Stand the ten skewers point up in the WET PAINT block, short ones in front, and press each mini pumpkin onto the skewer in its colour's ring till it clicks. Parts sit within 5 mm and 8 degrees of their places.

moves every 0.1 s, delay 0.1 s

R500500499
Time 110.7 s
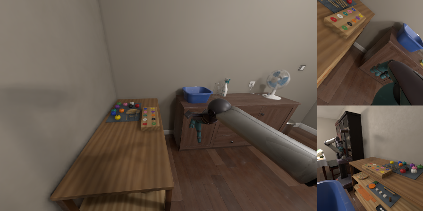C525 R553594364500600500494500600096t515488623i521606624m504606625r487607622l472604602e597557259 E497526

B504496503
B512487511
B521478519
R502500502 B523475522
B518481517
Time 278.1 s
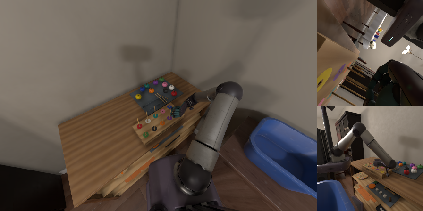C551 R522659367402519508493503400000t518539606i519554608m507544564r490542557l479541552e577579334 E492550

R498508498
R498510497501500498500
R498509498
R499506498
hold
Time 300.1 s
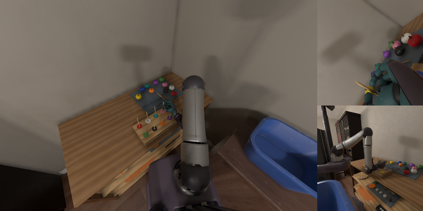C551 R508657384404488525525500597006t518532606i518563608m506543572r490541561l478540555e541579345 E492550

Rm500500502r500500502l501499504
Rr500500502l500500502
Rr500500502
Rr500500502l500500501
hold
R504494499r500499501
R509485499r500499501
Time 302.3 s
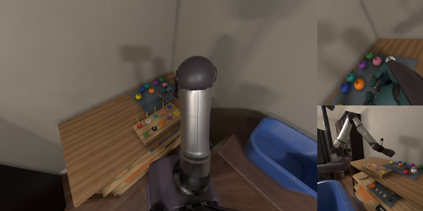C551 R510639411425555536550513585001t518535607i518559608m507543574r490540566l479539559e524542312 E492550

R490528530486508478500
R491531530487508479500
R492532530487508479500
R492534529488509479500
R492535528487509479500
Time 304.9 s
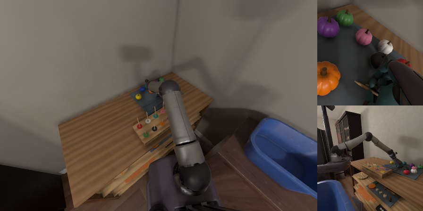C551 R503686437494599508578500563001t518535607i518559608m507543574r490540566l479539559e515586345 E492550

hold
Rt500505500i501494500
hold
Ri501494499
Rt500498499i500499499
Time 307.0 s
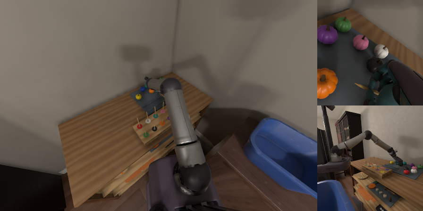C551 R503679437493599508578500563000t517538606i520553608m507544564r490542557l478541552e516581344 E492550

R499486499503498506500
R498478498505495512500
R498474497507493516500
R499471494509492519500
R500471492509492521500
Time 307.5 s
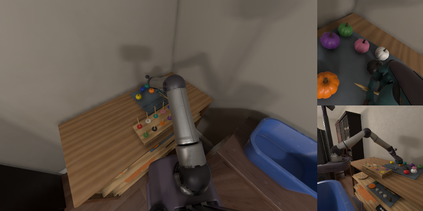C551 R501673437481597513574506567000t517538606i520553608m507544564r490542557l478542552e523572340 E492550

R502471488509492522500
R505472487509491522500
R507474484510491521500
R508475483510491521500
R509477481510491521500
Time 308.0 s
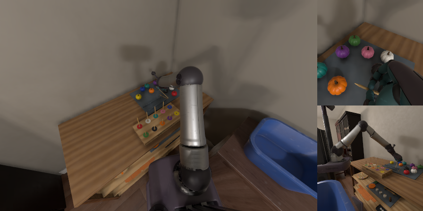C551 R501662433452585521562516577000t517538606i520553608m507544564r490542557l478542552e535559333 E492550

R510479480509491522500
R512481478509491522500
R513482477509491522500
R514483476510491522500e566508486
R515484476510491522500e568515486
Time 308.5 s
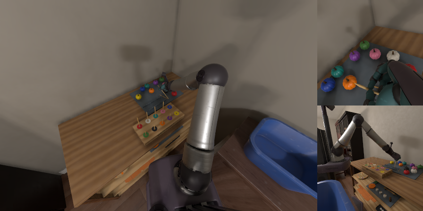C551 R504653425427565523547522585000t517538606i520553608m507544564r490542557l478542552e556557327 E492550

R515486475510491522500e567520485
R516487474510491522500e566524485
R517488473510491522500
R518489473510491522500
R518491472509491522500t501504499r500501500
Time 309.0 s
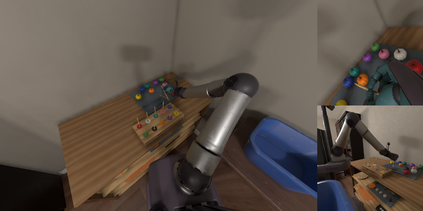C551 R509647416410537521530521593000t517538606i520553608m507544564r490542557l478542552e580565321 E492550

R518492472509491522500
R518493472509491522500
R518494473510491521500
R518495473510491521500
R518497474510491521500
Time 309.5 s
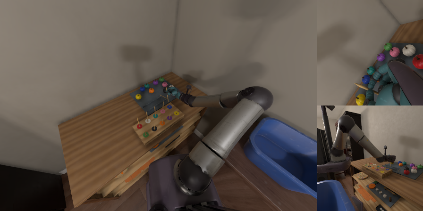C551 R516643405401507512513515598000t518538606i520553608m507544564r490542557l478542552e594576317 E492550

R517498476509491521500e526540496
R515500479509492519500e522539498
R511505484507494515500e516535501
R508510488505496510500e510529503
R504510493502497506500
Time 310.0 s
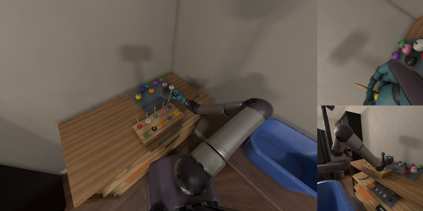C551 R522642397402481501500505600000t518538606i520553608m507544564r490542557l478542552e602590316 E492550

hold
hold
hold
R499499499
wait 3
R498499498
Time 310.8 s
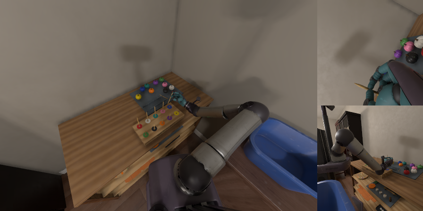C551 R523644395403477499498504600000t518538606i520553608m507544564r490542557l478542552e602592317 E492550

hold
hold
hold
hold
R499499499499500497500
R499499499497500494500
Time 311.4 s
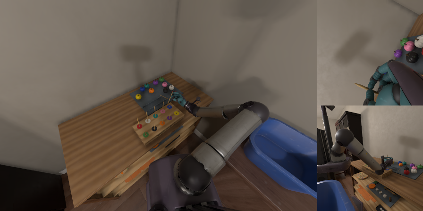C551 R523644395402478499498504600000t518538606i520553608m507544564r490542557l478542552e602592317 E492550

R499498499495499490500
R499498499494499488500
R499502500494499488500
R499507500495500491500
R500510499497500494500
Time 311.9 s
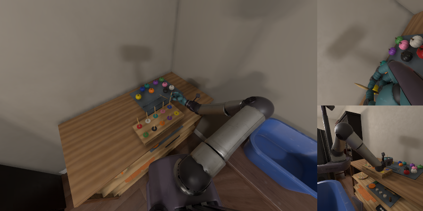C551 R522645395400492499498512599000t518538606i520553608m507544564r490542557l478542552e598582316 E492550

R500510499
R500507499
Rt502504498i500496499
hold
hold
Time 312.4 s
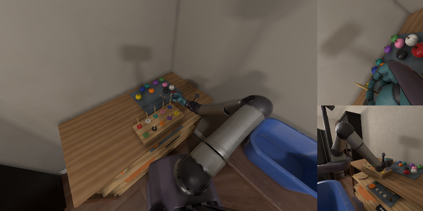C551 R522648395400494499498513599000t518538606i519553609m507544564r490542557l478542552e598583317 E492550

hold
R500499499503500501500
R500499499506500501500
R500499499508500502500e509517499
R500499499508500502500
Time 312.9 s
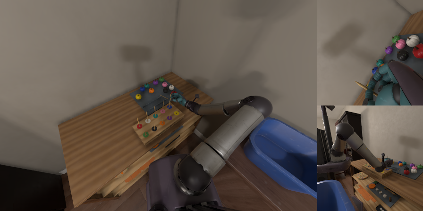C551 R522648395400493499498509600000t519539606i519553609m507544564r490542557l478542552e599585317 E492550

hold
R500499499504500501500
R500499499t500504498i501496497
hold
hold
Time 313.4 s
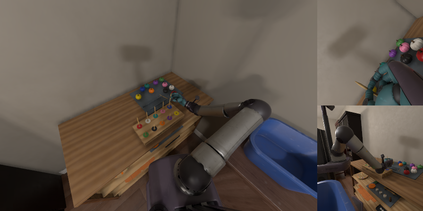C551 R523648395400492498498503600000t519539606i519552608m507544564r490542557l478542552e601588317 E492550

R500502499
R500505498
R500505499
hold
hold
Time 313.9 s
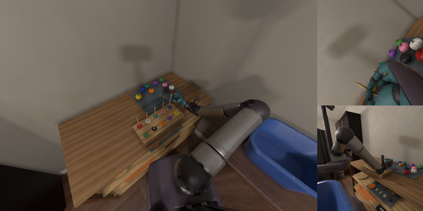C551 R523649395400492498498503600000t519538606i519552608m507544564r490542557l478542552e601589317 E492550

R499501499
hold
Rt499503499
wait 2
R500496499
R500492499
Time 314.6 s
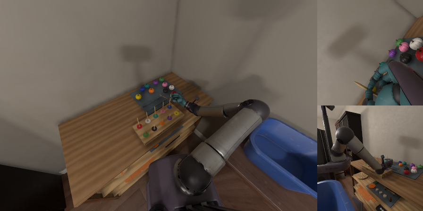C551 R522649395400492498498503600000t519538606i519552608m507544564r490542557l478542552e601589317 E492550

R500488499
R500486499
hold
R500494499
hold
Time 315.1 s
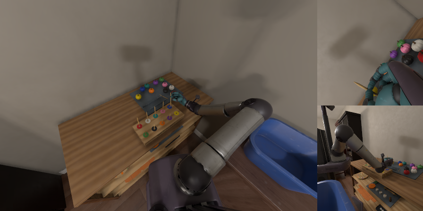C551 R523645395400492498498503600000t519538606i519552608m507544564r490542557l478542552e600586316 E492550

hold
hold
R500501499501501502500
R500503500502501504500
R500505500503501506500
R500505500504501507500
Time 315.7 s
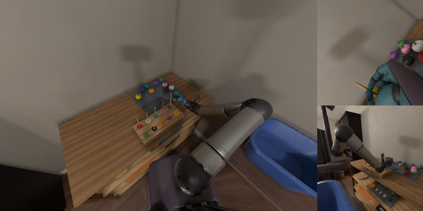C551 R523645395401489499499502600000t519538606i519552608m507544564r490542557l478542552e601589317 E492550

R500506500
R500506499502500504500
R500504499501500502500
hold
hold
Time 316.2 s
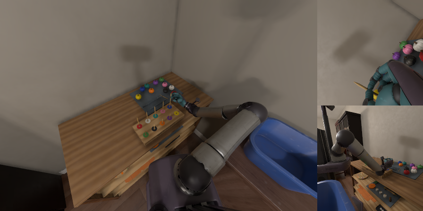C551 R523647396401483499499499600000t519538606i519552608m507544564r490542557l478542552e602594318 E492550

hold
R500502500
R500505500
Rt499504498
R499504499
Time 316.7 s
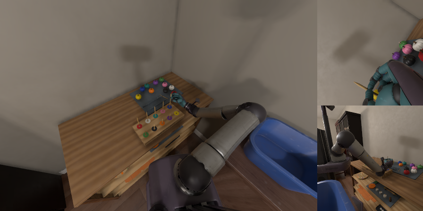C551 R523648396401483499499498600000t519538606i519552608m507544564r490542557l478542552e602595318 E492550

hold
hold
hold
hold
R500496499
R500491499
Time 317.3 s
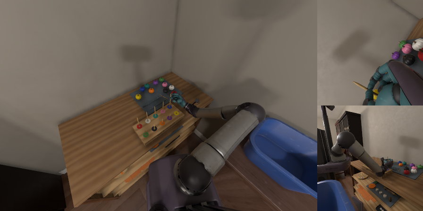C551 R523649396401483499499498600000t518538606i519553608m507544564r490542557l478542552e602595319 E492550

R500487499
R500486499
R500490499
hold
hold
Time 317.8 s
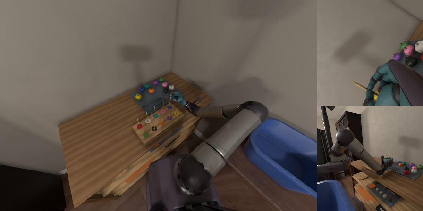C551 R523645396401483499499498600000t518538606i519553608m507544564r490542557l478542552e602592317 E492550

hold
hold
R499503497499500500500
R499507496498499500500
R499509496497499500500
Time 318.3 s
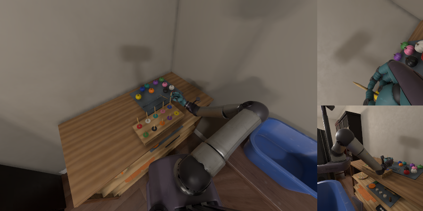C551 R523646396401483499499499600000t518538606i519553608m507544564r490542557l478542552e602592317 E492550

R499508497e502505500
R500505499
R500502499
hold
hold
